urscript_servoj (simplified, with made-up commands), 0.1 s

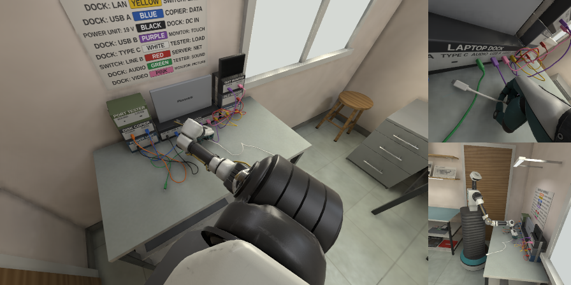R joints 13 28 73 -9 -80 80, 424 -547 809, 0 0 -100, 10 -99 0, 0, tips 18 39 104, 20 51 105, 6 43 65, -10 40 58, -21 40 53. Torso joints 396. Base. Head -56 48. Camera 41 -71 1496, 36 -55 -75, -83 -56 1
servoj([0.2346, 0.4878, 1.2693, -0.1630, -1.3891, 1.4017])
rq_move(255)
set_thumb([0.018, 0.039, 0.104])
set_index([0.020, 0.051, 0.105])
set_middle([0.006, 0.043, 0.065])
set_ring([-0.010, 0.040, 0.058])
set_little([-0.021, 0.040, 0.053])
set_torso([0.396])
set_base([0.000, 0.000, 0.0000])
set_head([-0.9781, 0.8410])

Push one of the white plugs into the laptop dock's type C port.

servoj([0.2319, 0.5013, 1.3076, -0.1485, -1.4241, 1.3931])
set_thumb([0.021, 0.056, 0.094])
set_index([0.023, 0.035, 0.095])
set_middle([0.006, 0.044, 0.063])
set_ring([-0.010, 0.041, 0.057])
set_little([-0.021, 0.041, 0.052])
